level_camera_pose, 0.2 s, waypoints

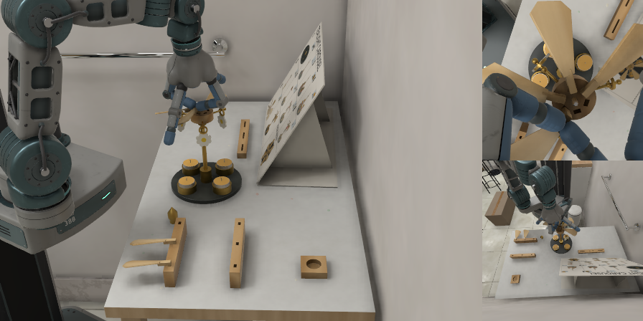R -116 605 1209, 5 99 11, 91 0 -41, 0, tips 0 -10 126, 127 0 135, 0 10 126, -126 0 136. Base. Camera 803, -2 52 86, 100 3 0
R471651552505599511591500459000t500500500i500500500m500500500r500500500 B500500500

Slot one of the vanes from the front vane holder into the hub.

R471652552505599511591500459000t500509492i500500499m500487485
